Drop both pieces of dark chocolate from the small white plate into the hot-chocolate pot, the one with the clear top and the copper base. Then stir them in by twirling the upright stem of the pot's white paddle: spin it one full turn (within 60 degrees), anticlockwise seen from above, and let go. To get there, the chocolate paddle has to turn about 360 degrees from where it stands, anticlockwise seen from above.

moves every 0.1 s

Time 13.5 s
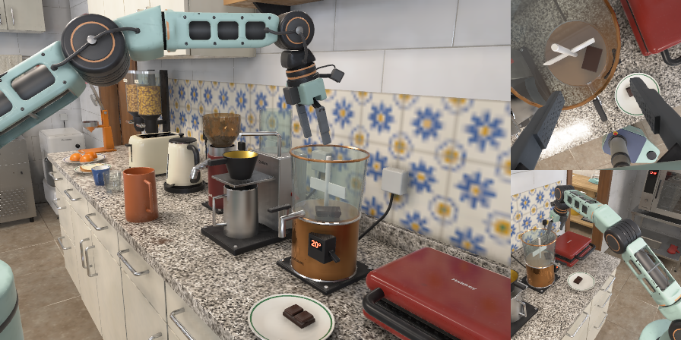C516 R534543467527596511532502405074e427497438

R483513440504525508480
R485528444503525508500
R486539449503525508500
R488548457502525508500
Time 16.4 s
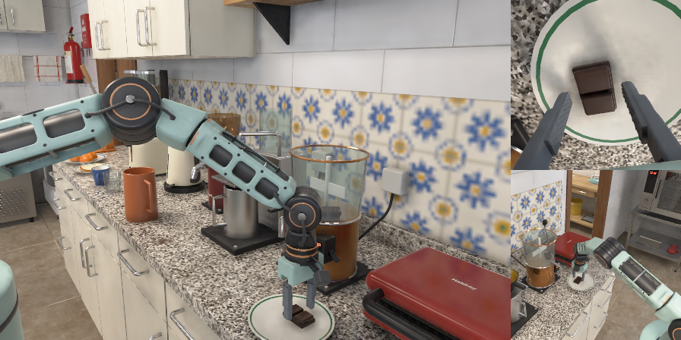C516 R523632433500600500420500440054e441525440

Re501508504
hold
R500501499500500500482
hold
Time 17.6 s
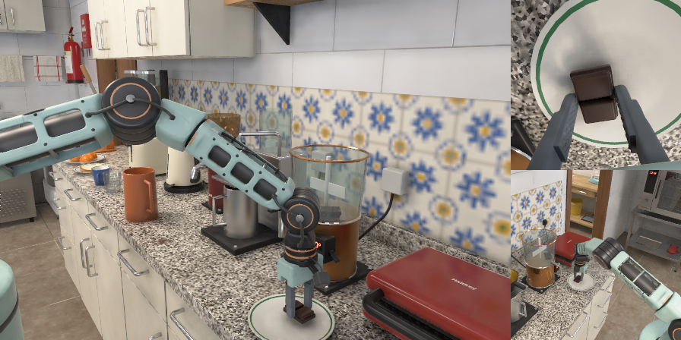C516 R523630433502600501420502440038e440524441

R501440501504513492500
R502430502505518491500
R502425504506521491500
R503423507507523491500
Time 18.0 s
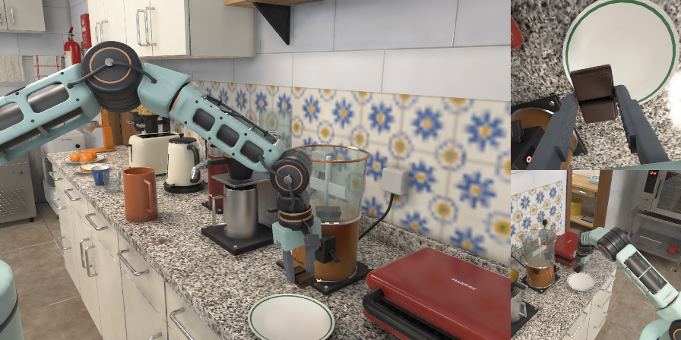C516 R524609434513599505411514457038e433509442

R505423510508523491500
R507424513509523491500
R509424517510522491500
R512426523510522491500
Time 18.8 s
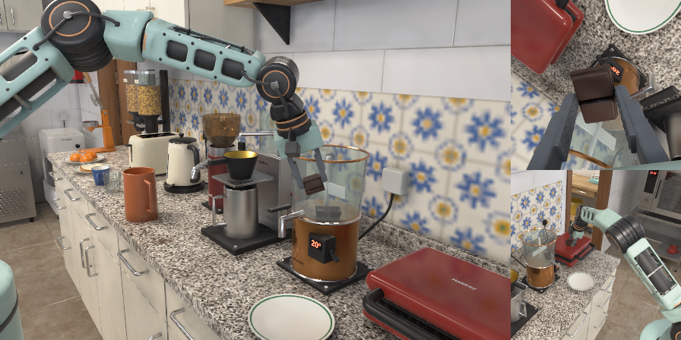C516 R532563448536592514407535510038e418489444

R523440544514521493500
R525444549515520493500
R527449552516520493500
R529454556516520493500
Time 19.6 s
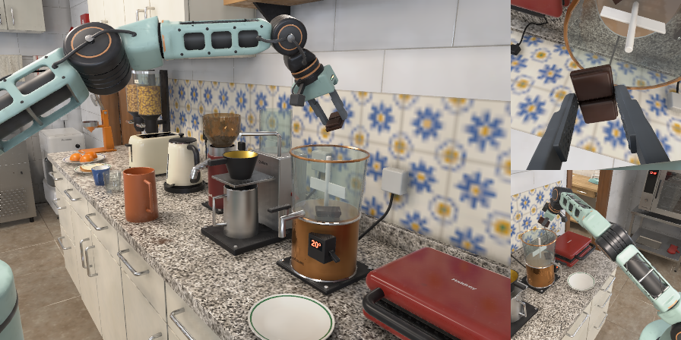C516 R549536483555580524426533558038e424500449

R523514544514513497500
R518533533513513500500
R514550524512514503500
R509563515511515507500
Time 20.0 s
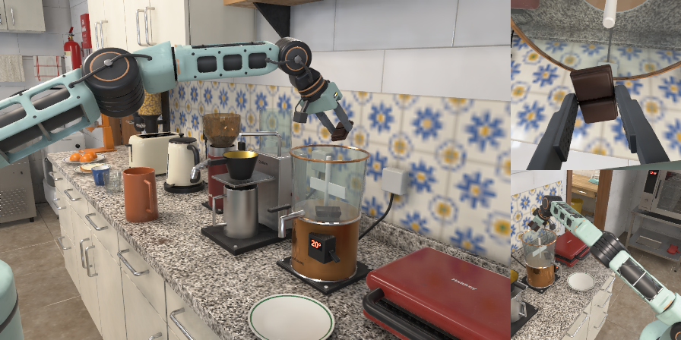C516 R555547494559576526436524573038e430511452

R505568509509515509500
R502561504506511509500
R501550501502506507516
R500531500
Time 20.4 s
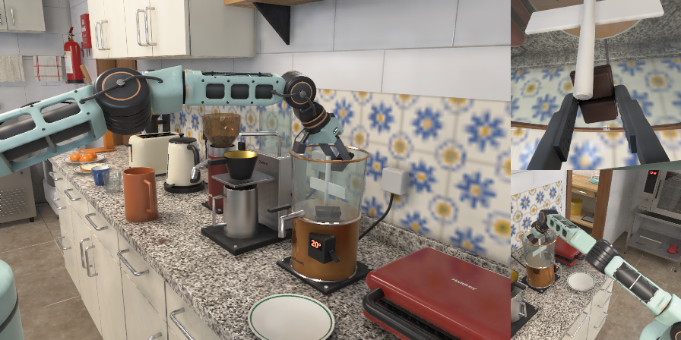C516 R556566495555580525443514581038e433521454

hold
hold
hold
hold
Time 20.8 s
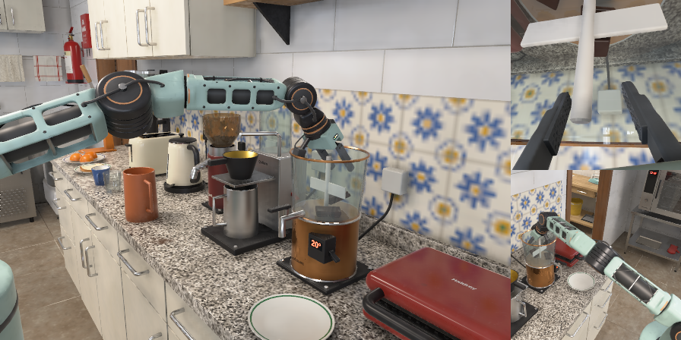C516 R556568495554581524443513581055e433523454

hold
hold
hold
R496498496499500502500
R491496493498500505500
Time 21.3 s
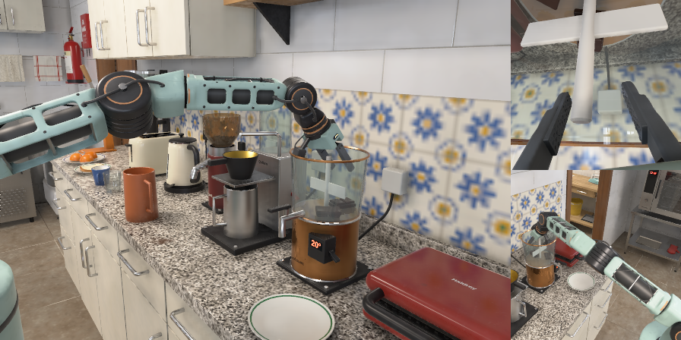C516 R556568495554581524443513581055e433523454

R484492487496500509500
R479490484494500511480
R479491484494500511500
R481493486495500510500
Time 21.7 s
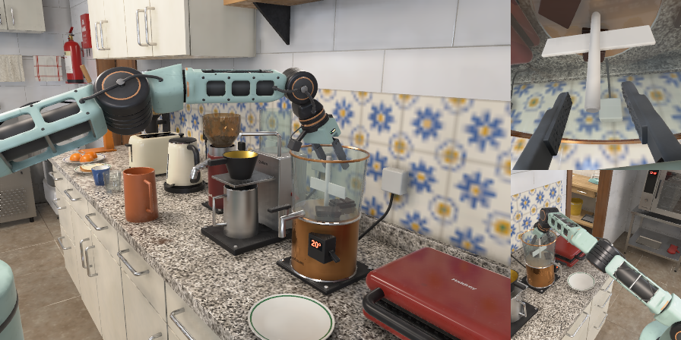C516 R551566491545587520442512580055e433520452

R488495491
hold
hold
R499499500500500500475
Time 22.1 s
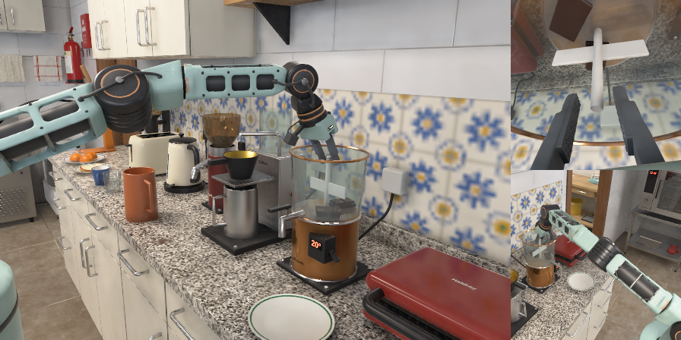C516 R548564489540590518441510580035e433519451

hold
hold
R500499499500500500495
hold
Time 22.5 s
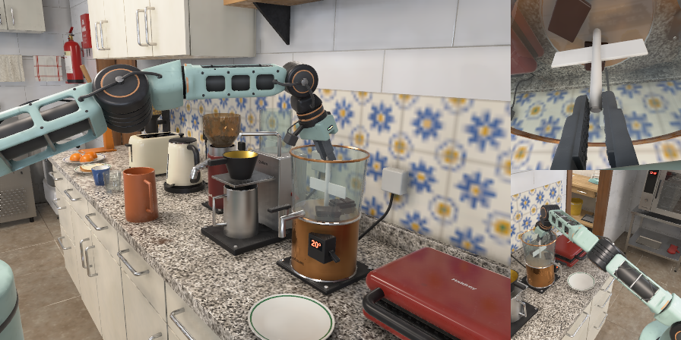C516 R548565489540590518441510580013e433519451

hold
R500499499499500500504
hold
hold
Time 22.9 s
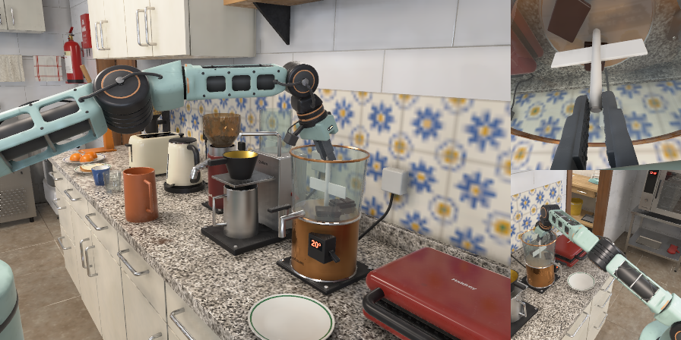C516 R548565489540590518441509580013e434520451

hold
hold
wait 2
R500499499493487496500
R500499499487472493500e498499505
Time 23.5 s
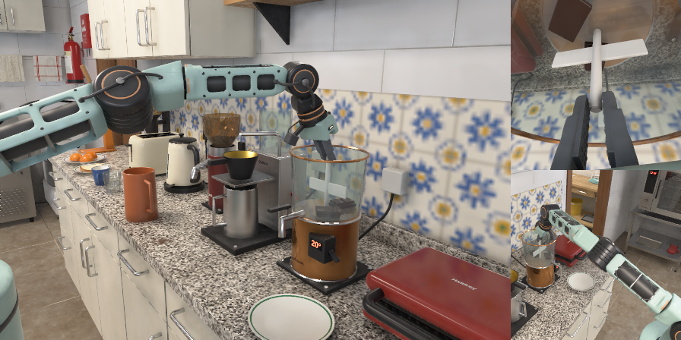C516 R548564489540590519437512577013e434520451

R500499499479455490500
R500500499474444488500
R500500499471439486490
R501501499470436485500
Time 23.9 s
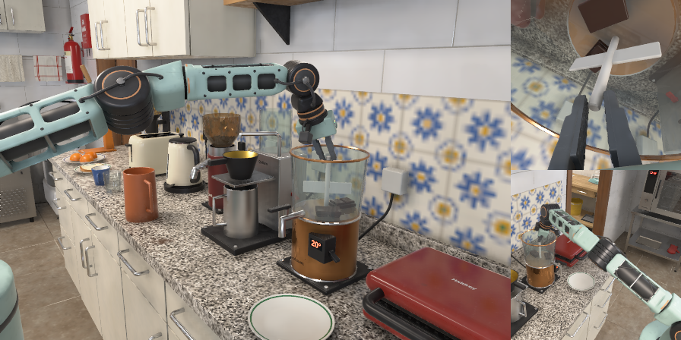C516 R547564489539590519409534523016e434520450

R501501499470435485500
R501501499470435485500
R502502499471435485500
R502502500471435485500
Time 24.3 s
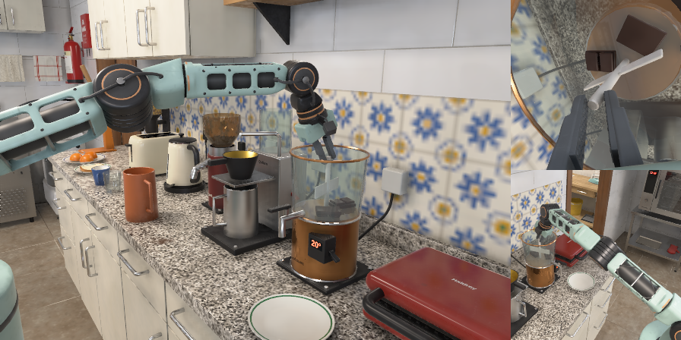C516 R547564489539590518426542448017e434519450

R502502500471435486500
R502502500471435486500
R502502500472435487500
R502502500472435487500
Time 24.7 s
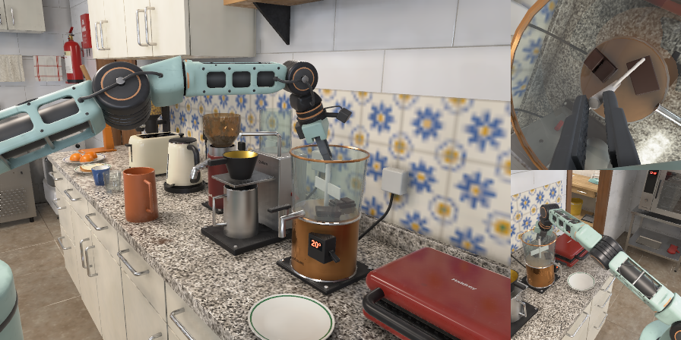C516 R547564489540590517487524404014e434518449

R502502500472436487500
R502502500472436487500
R501503500472435487504e499498500
R501502500472435487500
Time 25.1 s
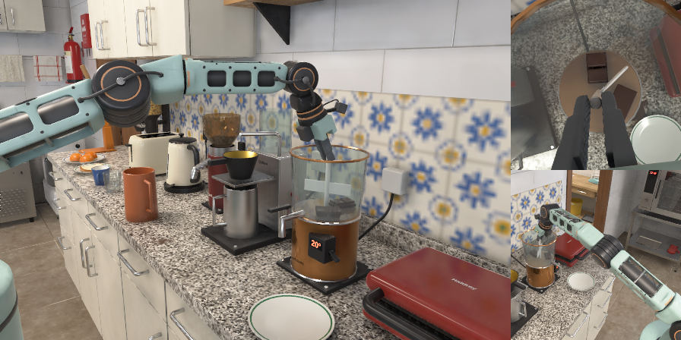C516 R547564489539590519555494417012e434517448

R501502500471435487500
R501502500469435485500
R501503500469435485500
R502503500470435485490
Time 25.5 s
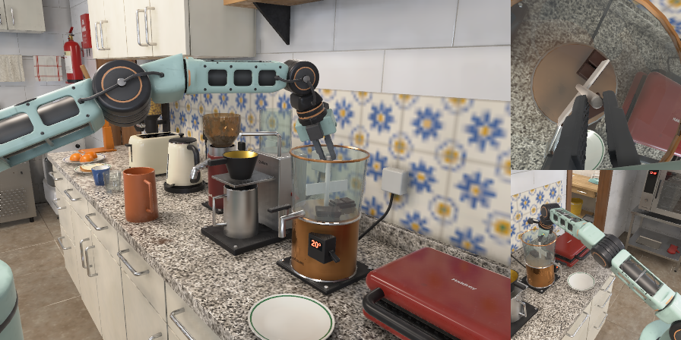C516 R547563489539590519591465479015e435517447

R502504500470435486500
R502504500470435486500
R502505500471435486500
R502505501472436486500
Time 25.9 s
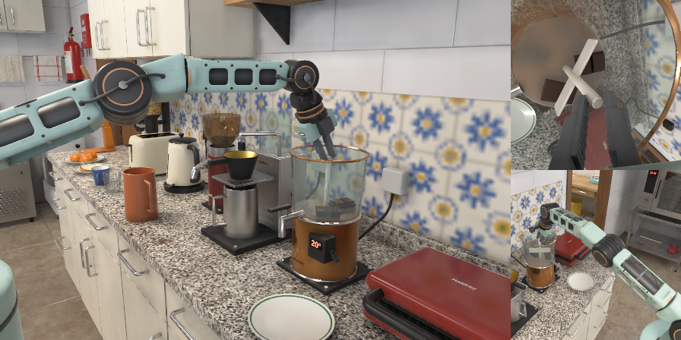C516 R547563489540590518573457554015e436517445

R502505501474441487500
R502505501477450489500
R502505501484466493500
hold
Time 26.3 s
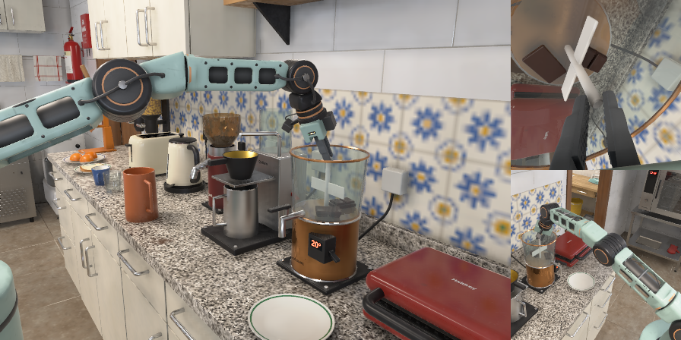C516 R547563489540590517530469590014e435515445

R501505501497493499500
hold
hold
hold
R501505500500500500526
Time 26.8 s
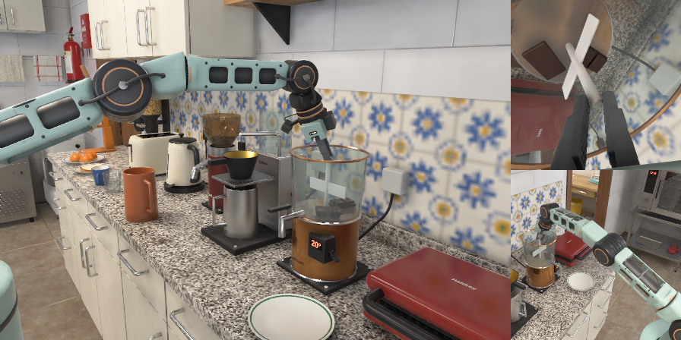C516 R547563489540590517527470592014e435515444

hold
hold
hold
hold
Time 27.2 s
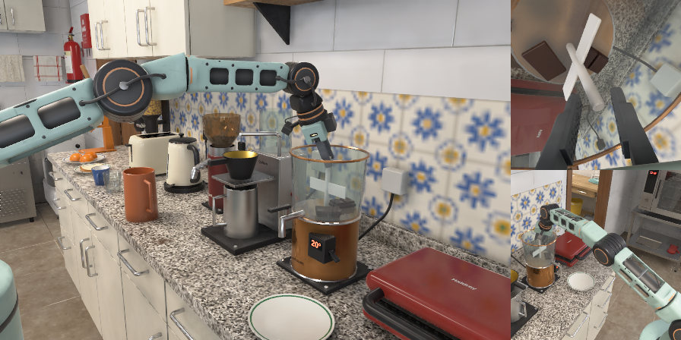C516 R548565488540590517526471592040e435515444

hold
hold
R500499501
R499497500501500500540
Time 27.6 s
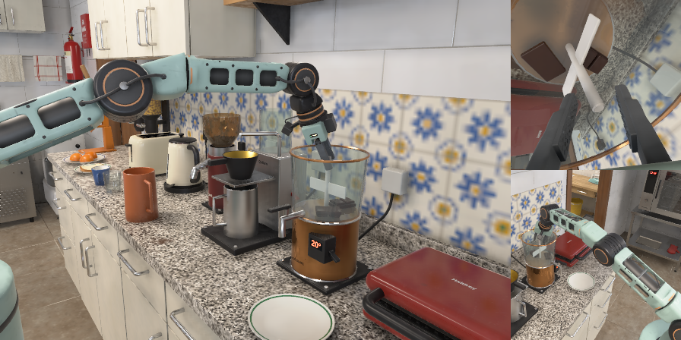C516 R548564489540590517527470592040e435515444

R496492499501500499500
R489482495501500498500
R481472491e474455502
R470463487
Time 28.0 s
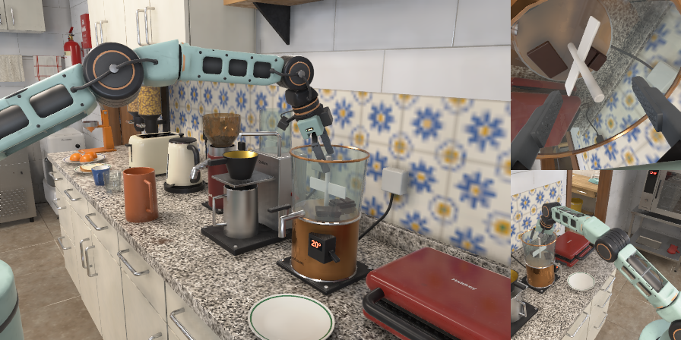C516 R544559487542589518526469591080e432508444

R461458482500500501500
R455458480
R453461478
R456467480
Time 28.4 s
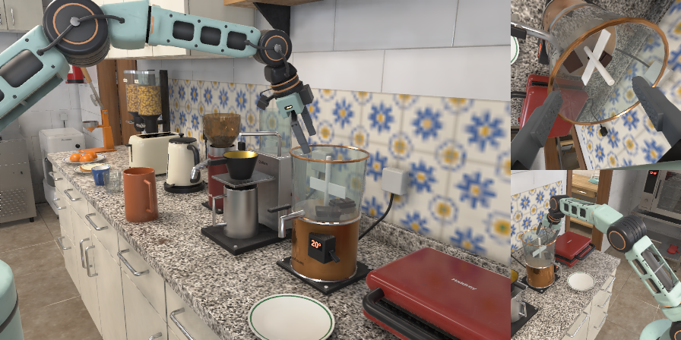C516 R531546481541589518526469591080e418488442

R464475483499501501500
R475483489
R486491494
hold
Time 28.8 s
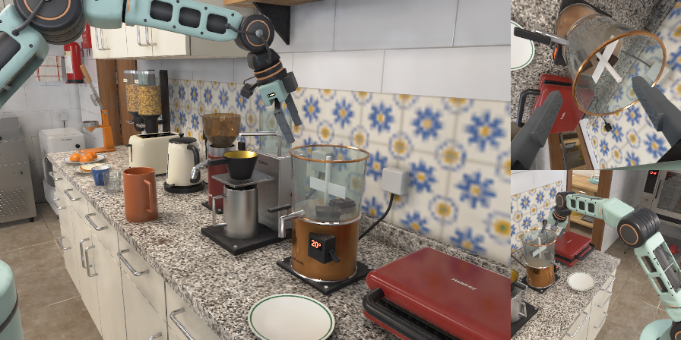C516 R523541478541590518527470591080e409478439

R498499499
hold
hold
hold
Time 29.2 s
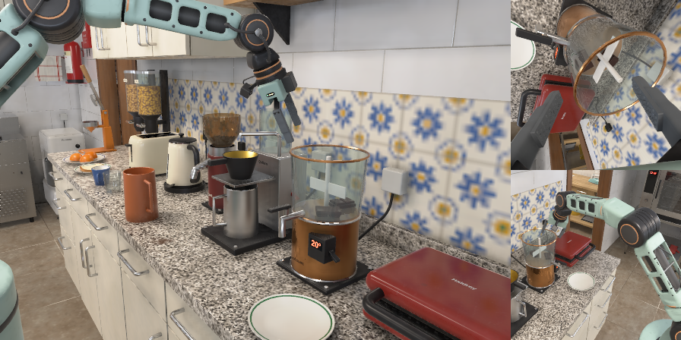C516 R522541478540590517527470591080e408478439

hold
hold
hold
hold
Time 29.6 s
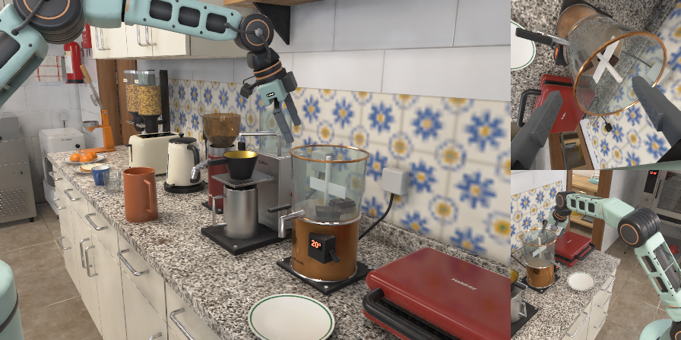C516 R522541478540590517527470591080e408478439

done
